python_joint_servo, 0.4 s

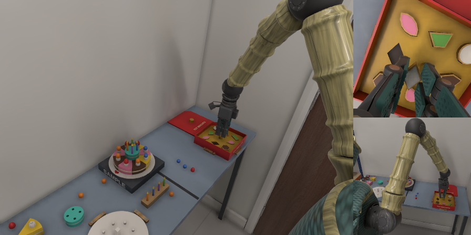R joints 147 6 -28 115 18 -34 127, 606 -483 84, 0 -1 -100, 21 -98 1, 20. Torso joints 509. Base. Camera 224 387 714, 51 -67 -53, -75 -65 10
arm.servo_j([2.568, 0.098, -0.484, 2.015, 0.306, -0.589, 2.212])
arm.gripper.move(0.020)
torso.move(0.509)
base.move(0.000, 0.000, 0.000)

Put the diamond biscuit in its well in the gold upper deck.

arm.servo_j([2.555, 0.079, -0.434, 2.038, 0.329, -0.560, 2.223])
arm.gripper.move(0.000)
base.move(0.000, 0.000, 0.001)
